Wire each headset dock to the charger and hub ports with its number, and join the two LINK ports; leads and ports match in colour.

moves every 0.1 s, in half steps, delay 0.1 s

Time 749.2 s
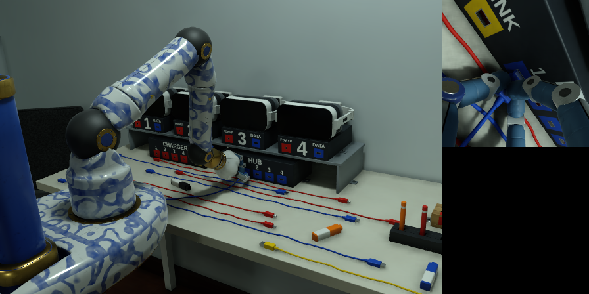C519 R509646603548555569587458473005t500486645i499500639m486509646e482533536

R504500508t500517491i493496494m519483486
R503500509i492495493m520482485
R505500510t500518490
R506500513i493496495
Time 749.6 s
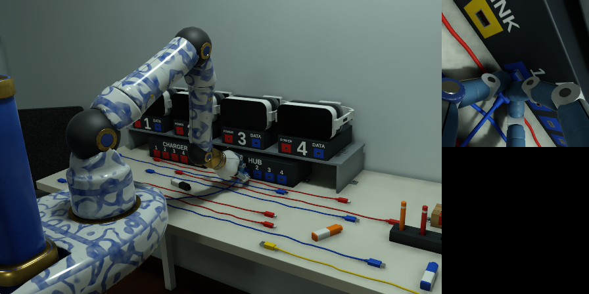C519 R509646603548555568587458473006t500486645i498499637m486509646e482533536

R508500513
Ri496497498m521482485
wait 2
R504502508
R501502504t500514493i497498499m517487490
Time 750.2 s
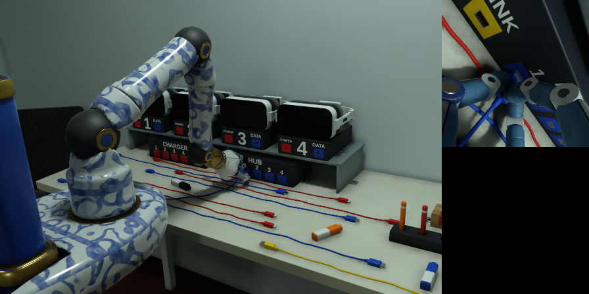C519 R510646603548555568587458473007t500486645i497498636m485508646e482533536

R501502504t500505498i499499499m506495497
Rt500499500i500500499m499500500
Rt500499500i501500500m499500500
Rt500498500i502501500m499500500
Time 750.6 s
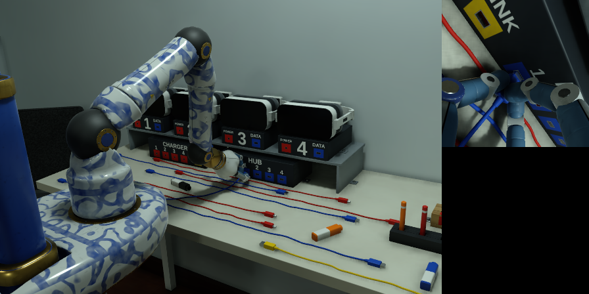C519 R510646603548555568587458473010t500484646i497499636m484510646e482533536

Rt500498500i503501501m498500500
Rt500496500i504502501m497501500
Ri504502501m497501499
Rt500499500
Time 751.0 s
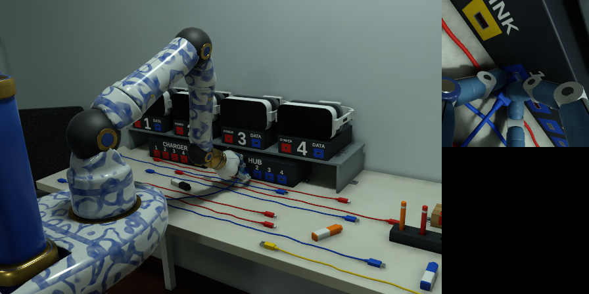C519 R510646604548555569587458473012t500481646i501500637m482511646e482533537

Ri505503502m499500500
Rt500499501i511506506m500500501
R499498496t500498501i513508507
R498498493t500497501i512507507
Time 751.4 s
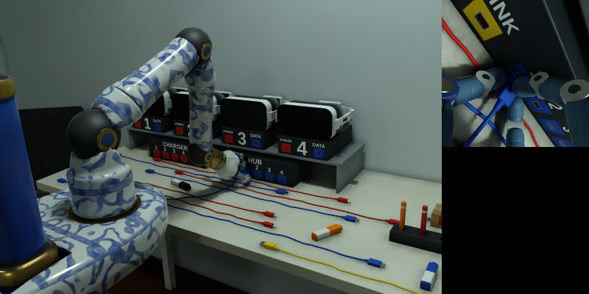C519 R510646603548555569587458473020t500480646i510505642m481511647e482533536

R494498487i509505504
R489498482499502502500
R485498480497502501500i503502501
R487498481497500501500i502501501
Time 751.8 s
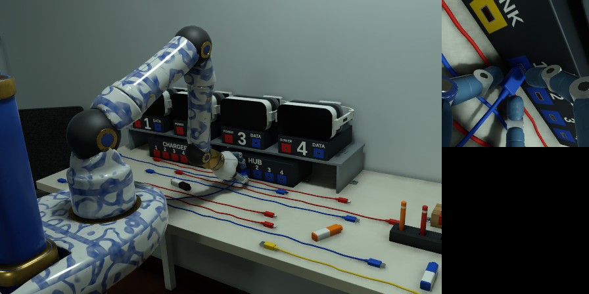C519 R507646600548555568587458472028t500478647i518510646m481511647e481532536

R487498481497500501500
R489498484
R490498491
R497500497
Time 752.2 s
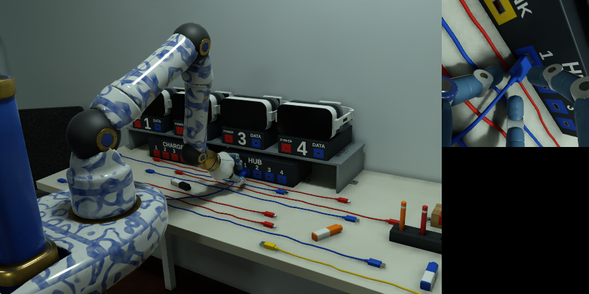C519 R505645597548556567587459473028t500478647i519511646m481511647e481530535

hold
hold
R503504503t500503500i498499500m503499500
R508510507497500501500t500503499i497498499m504498499
R510512508t500507498i492496497m508495497
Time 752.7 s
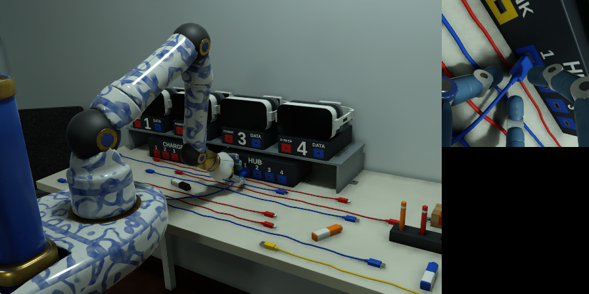C519 R506646597548557567587459473026t500479647i518511647m482511647e481531535

R508508509t500501500i499499500m501499500
R504504506t500504499i496498498m505497498
Rt500498501i502501502m497502502
hold
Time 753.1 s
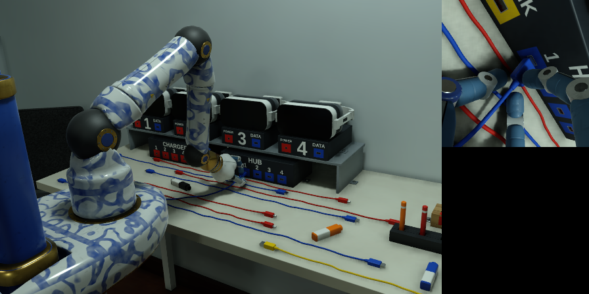C519 R507648599548557567587459473017t500483646i514508645m487508645e482532536

Rt500501501i501501502m500500502
Rt500504500i497498500m504498500
Rt500505500i495497500
Rt500505500m505497500
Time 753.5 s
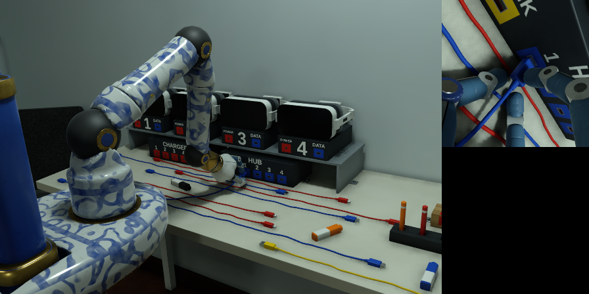C519 R507648598548557567587459473016t500484646i514508647m487508647e482532536

Rt500504500i496498500m504497500
Rt500505500i495497500m504498500
Rt500505500m505497500
Rt500503499i496498498m504498498
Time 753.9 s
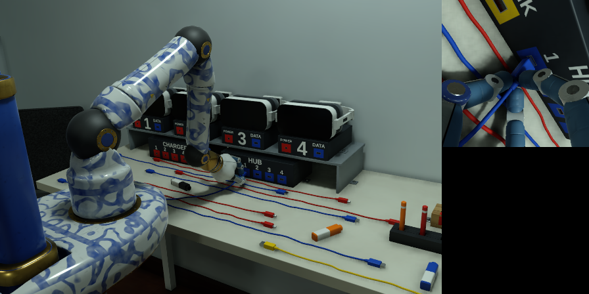C519 R507648598548557567587459473008t500489647i511506647m490505647e482532536

Rt500508496i490494494m511494494
Rt500512493i484491490m516491490
Rt500513494i483490490m517490490
R501502503
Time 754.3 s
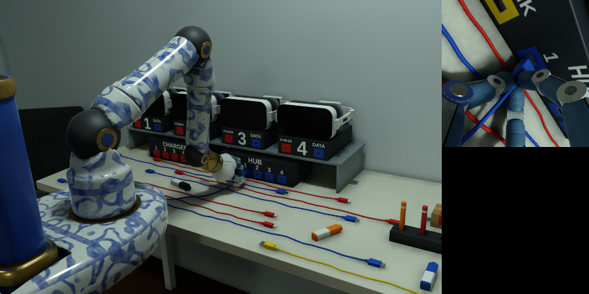C519 R507647598548557567587459473005t500490647i509505647m492505647e482532536

R504502506
R506498508
R505494510t500511494i487493493m515492491
R506492513t500507497i493496497m510495495
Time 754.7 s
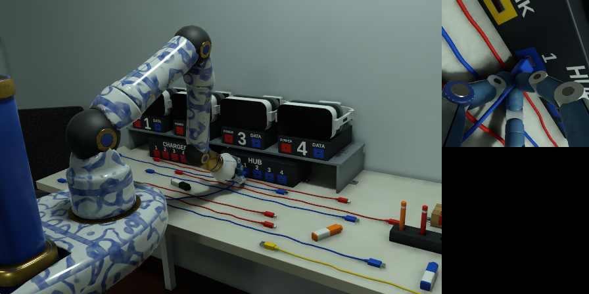C519 R507647599548558566587459473003t500490647i507504646m490504648e481532536

R508494513
R510496514
R510498514t500509496i493496496m513494493
R509500511t500510495i492495495m514494492
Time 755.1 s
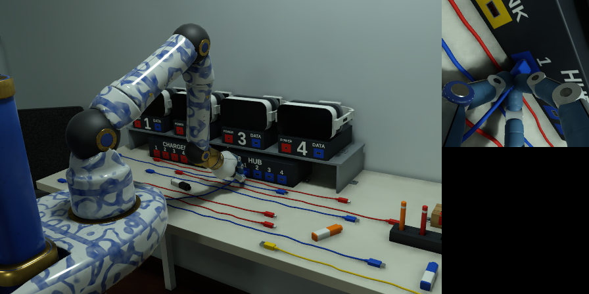C519 R508646600547558566587459473003t500490647i506503646m490504648e481531535

Ri491495494m515493491
Rt500511494i490494493m516492490
Rt500512494i489494493m517492490
Rt500513493i488493492m518491489
R509500511
R510498514
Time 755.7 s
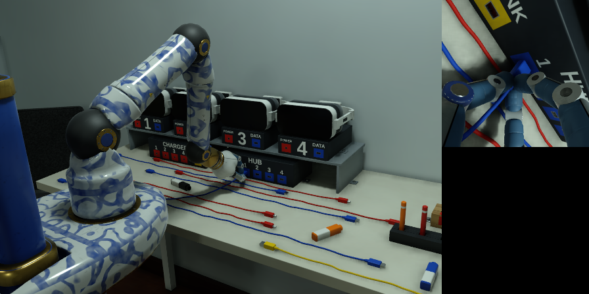C519 R508646600547558566587459473003t500490647i505503645m490504648e481531536

R509498511
R506500506
R503500503
R501500498i489494493
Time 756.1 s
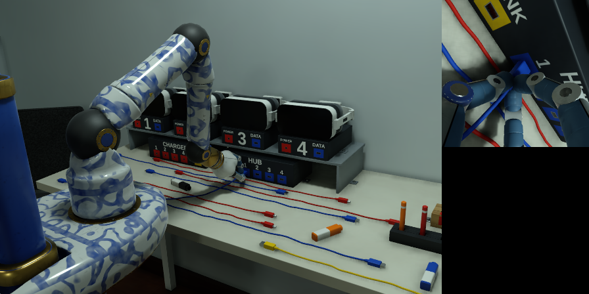C519 R508646600547558566587459473002t500490647i505503645m489503648e481531536

R501500498t500508495i494497495m513495492
Rt500499498i503502499m503501496
Rt500493499i510506501m496504498
Rt500493500i511506502m495505499
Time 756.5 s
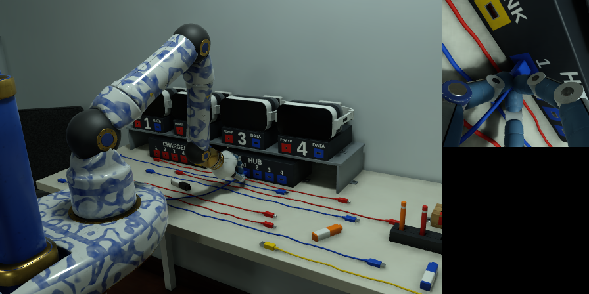C519 R508646600548557567587459473006t500487646i507504644m490505646e481531536

Rt500493501i509505503m494505501
Rt500497501m497503501
Rt500499500m499501500
Rt500499500i501501500m499500500
R496498494
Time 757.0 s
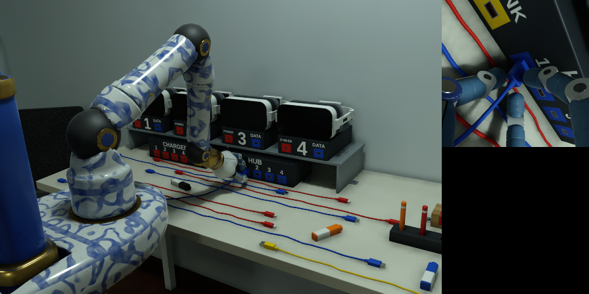C519 R508646600548557567587459473020t500481647i515509647m485509646e481531535

R493496489
R491492489
R490488486t500498500i503501500m497502500
R479474474t500494500i506503500m494504500
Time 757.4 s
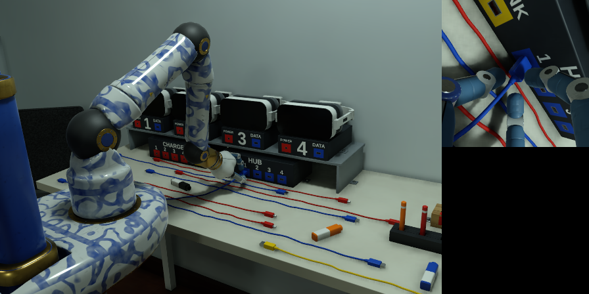C519 R506645598548558567587459473022t500480647i516510647m484509647e481529535

R468460462500498500500
R463456465500486500500
R462462475500474500500m498501500
R461468491500468500500
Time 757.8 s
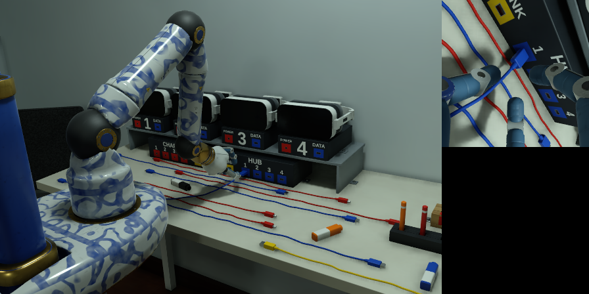C519 R499637591543557570589459479034t500475647i522512647m478513647e479520528

R458474507500466500500
R456482517500464500500
R457488524502464501500
R457490528501462503500
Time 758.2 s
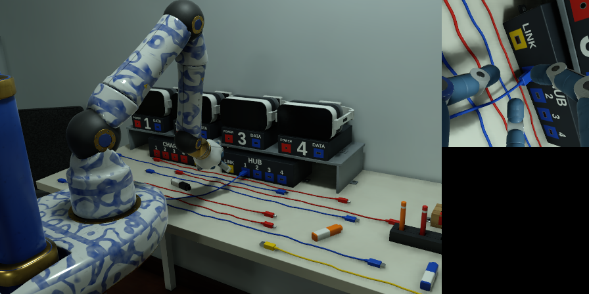C519 R489632593524558578591459502035t500475647i522513647m478513647e479516524

R457494528499462502500
R455496527500464500500
R457496528502464501500
R457496528500464500500
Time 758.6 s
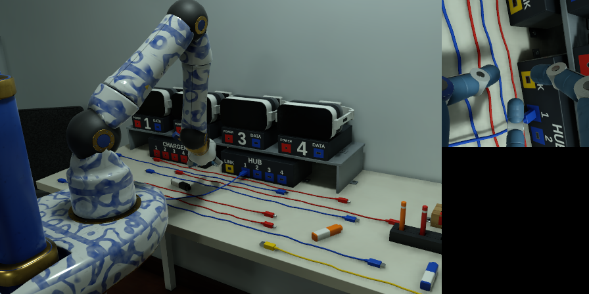C519 R479631599502557582587459527035t500475647i522513647m478513647e482517521

R459498529500464500500
R457500530500464500500
R458500531502464501500
R458500531501464503500e523526501
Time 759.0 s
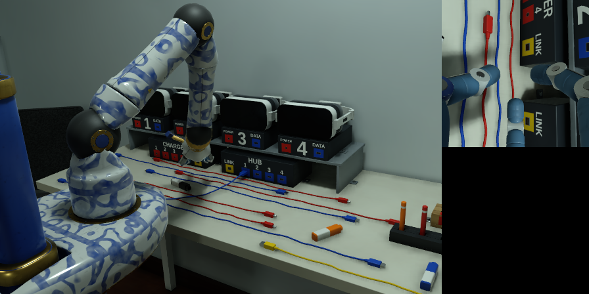C519 R469630606480558579577459549035t500475647i522513647m478513647e486521520

R458500531499464502500e520528504
R458502533500464500500
R458504531500464500500
R458508531500464500500
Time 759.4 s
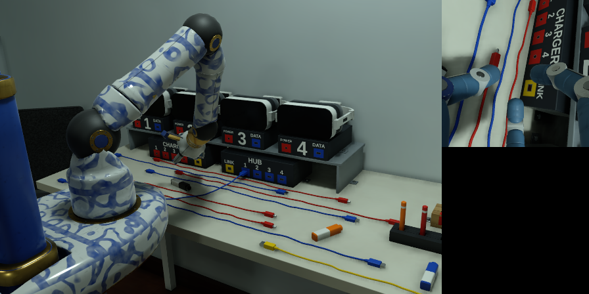C519 R459631612459557571561459568035t500475647i522513647m478513647e489527523

R458510531502464501500
R458516531502464501500
R461522529500464500500
R462526527500464500500
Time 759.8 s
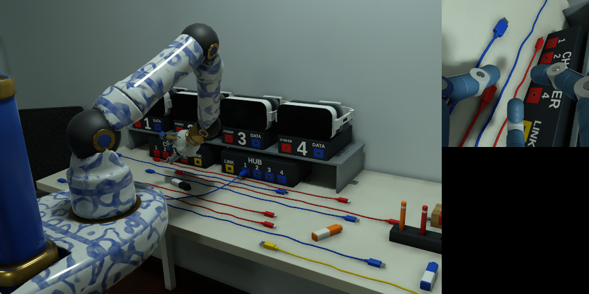C519 R449634619442557558541459581035t500475647i522513647m478513647e484533535

R464532526500466500500
R470538522500472500500
R474538517500480500500
R484524510500490500500
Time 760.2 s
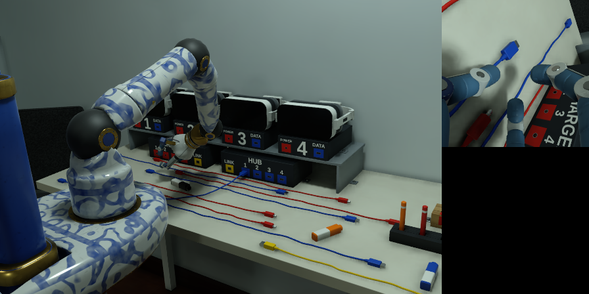C519 R442641624429557542521459589035t500475647i522513647m478513647e478544545

R495508503501496498500
hold
hold
R478498510503500499500e499502502
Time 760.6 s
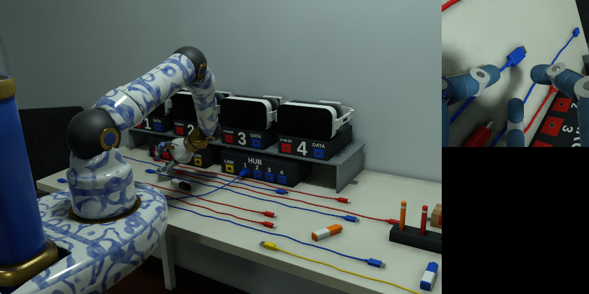C519 R440643624428557540517459590035t500475647i522513647m478513647e478545546

R458500520504498499500
R451504522505498497500
R453508521503498497500
R466512514
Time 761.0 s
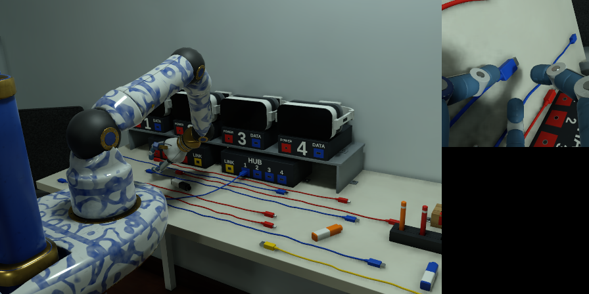C519 R432644628429557541516456589035t500475647i522513647m478513647e474547549

R480516510
R490512505
hold
hold
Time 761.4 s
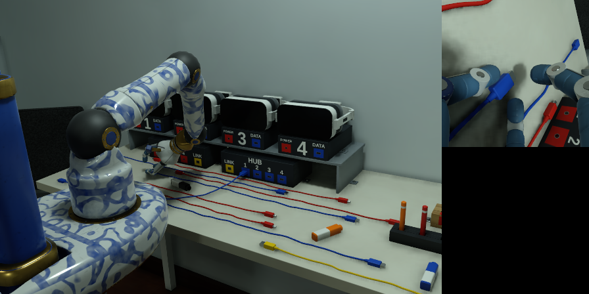C519 R428647630429557540515456589035t500475647i522513647m478513647e473549550

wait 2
R500502500
R500506500
R500508500
R500508500
